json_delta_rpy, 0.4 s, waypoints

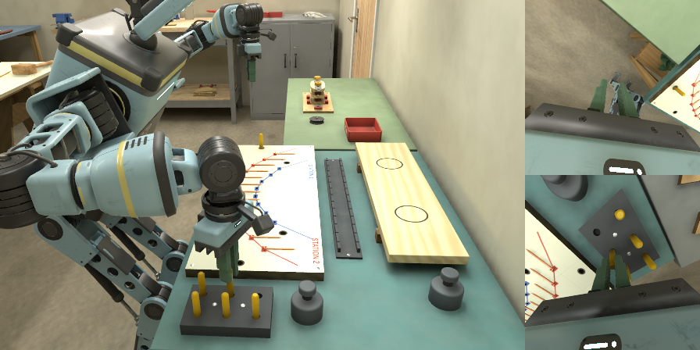R 413 -534 914, 0 0 -100, -41 -91 0, 10. L 362 378 1023, -1 0 -100, 34 -94 0, 21. Base. Camera 531 -1129 1406, -8 89 -45, 100 8 -2

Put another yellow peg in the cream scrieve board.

{"right": {"position": {"x": 9.3, "y": 57.7, "z": 37.5}, "rotation": {"roll": 0.0, "pitch": -0.2, "yaw": 3.5}, "grip": 0.00}, "left": {"position": {"x": 0.0, "y": 0.1, "z": 0.0}}, "base": {"forward": 0.0, "left": -0.1, "turn_left": 0.0}}
